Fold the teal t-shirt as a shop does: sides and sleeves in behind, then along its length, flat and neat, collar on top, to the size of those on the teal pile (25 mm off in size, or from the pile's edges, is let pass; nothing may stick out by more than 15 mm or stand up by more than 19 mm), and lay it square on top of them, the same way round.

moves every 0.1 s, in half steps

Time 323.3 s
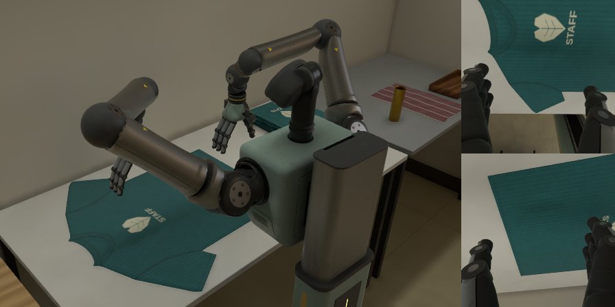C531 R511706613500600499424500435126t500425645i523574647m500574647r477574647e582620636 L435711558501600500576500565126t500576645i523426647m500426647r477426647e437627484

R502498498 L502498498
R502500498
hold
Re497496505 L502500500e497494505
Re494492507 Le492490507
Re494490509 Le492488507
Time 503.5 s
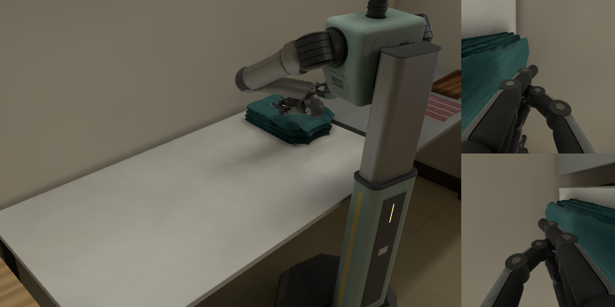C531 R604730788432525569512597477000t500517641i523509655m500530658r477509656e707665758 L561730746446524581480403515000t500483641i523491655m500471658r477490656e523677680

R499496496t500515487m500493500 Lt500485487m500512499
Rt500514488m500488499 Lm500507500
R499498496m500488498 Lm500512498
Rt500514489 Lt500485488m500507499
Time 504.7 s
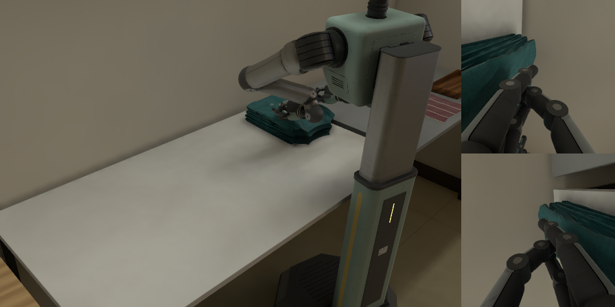C531 R605736788432525569512597477000t500521638i523509655m500532658r477509656e706668757 L561737746446524581480403515000t500478638i523490655m500470656r477490656e526677682

R497512495t500511490 L502514498m500515498
R497510493t500512491m500483499 L502512498m500512500
R497510493t500515490m500483498 L502512498t500492492
R497510495t500519487m500482498 L504512499t500490490m500515499
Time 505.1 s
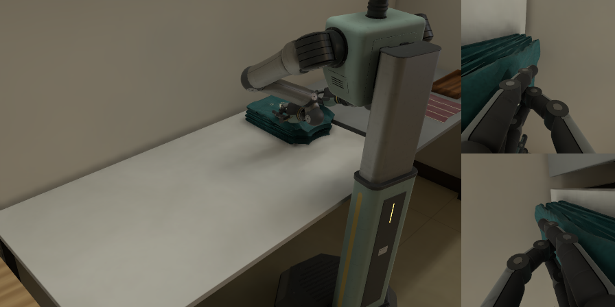C531 R604739787432525569512597477000t500521639i523509655m500531658r477509656e704670757 L561740746446524581480403515000t500479638i523491655m500469657r477490656e528678683

R497510495t500516490m500482498 L504510501t500490492m500515499
R497510495t500516490e500514492 L502510500t500487491m500515499
R497512495t500515489m500477498e502516490 L502512500m500516499
R497512493t500515490m500473497 L502512500t500485491
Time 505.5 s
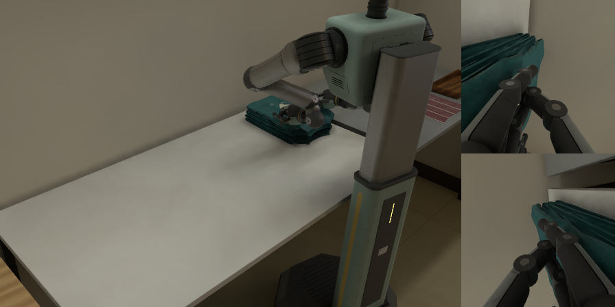C531 R604742787432525569512597477000t500523640i523509655m500533658r477509656e704673755 L562743747446524581480403515000t500478639i523491655m500468657r477490656e530678685

R495512493m500470496 L502510500t500484490m500520498
R497510495t500514490m500469496 L502510500m500523498
R497512495t500514490m500467495 L500510498t500485490m500527497
R497514495m500464494 L500510498t500485489m500530496
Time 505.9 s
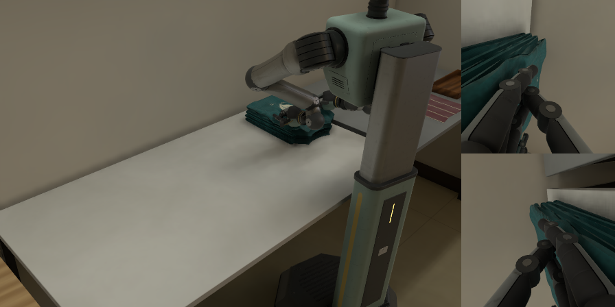C531 R604743787432524570511597477000t500522642i523509655m500531658r477509656e703674755 L562744747446523581480403515000t500477641i523491655m500468658r477490656e532678686

R495514495t500514490m500461492 L502512500t500486490m500531496
R495516495t500516490 L502512500t500485489m500532495
R495518495m500458490 L500512500m500534494
Rm500457489 L500512500t500484489m500537492
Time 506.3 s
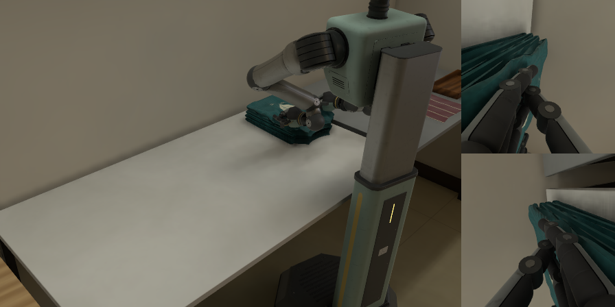C531 R604744787432524570511597478000t500519644i523509655m500527658r477509656e702675754 L563745747446523581481403515000t500481643i523491655m500472658r477490656e533678687

Rt500516490m500455487 Lt500483489m500539491
Rm500453486 Lt500482488m500541490
Rm500451485 Lt500482488m500542489
Rm500450484 Lt500484489m500544488
Rm500448482 L500508500m500547487
Rm500446481 Lm500548485
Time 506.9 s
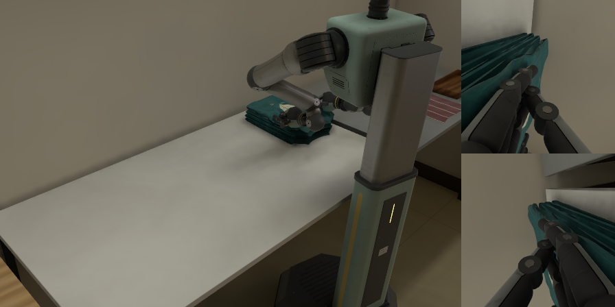C531 R604744787432524570511597478000t500518645i523509655m500526658r477509656e702675754 L563746747446523581480403515000t500482645i523491655m500474658r477490656e534678687

Rm500445480 Lm500550484
Rm500444479 Lt500482488m500551483
Rm500444478 Lm500552482
Rm500443478 Lm500554481
Rm500443477 Lt500482488m500555480
Rt500517489m500443477 Lm500555479
L500508500m500555479
R496512497m500443477 L500510500m500556478
Lt500482488
Lt500481488
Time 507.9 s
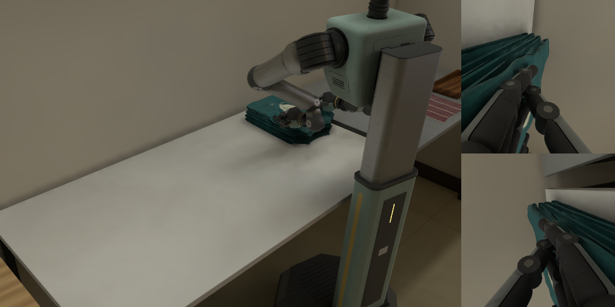C531 R604744787432524570511597477000t500517645i523509655m500525658r477509656e702675754 L563746747446524581480403515000t500484645i523491655m500476658r477490656e534678687

hold
hold
Lt500482488
hold
hold
Lt500481488
hold
Lt500480487
Lt500481488
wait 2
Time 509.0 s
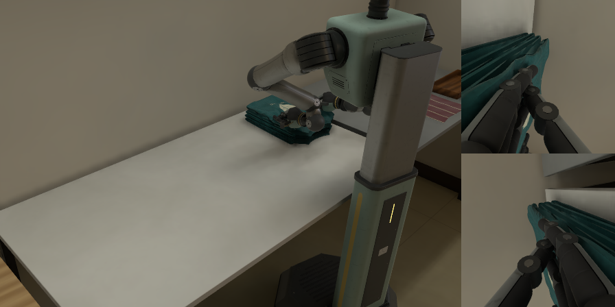C531 R604744787432524570511597477000t500517645i523509655m500525658r477509656e702675754 L563746747446524581480403515000t500484645i523491655m500476658r477490656e534678687

Le502486511
L500510500t500482489e500474518
Lt500481488e502474519
Lt500482489e503476517
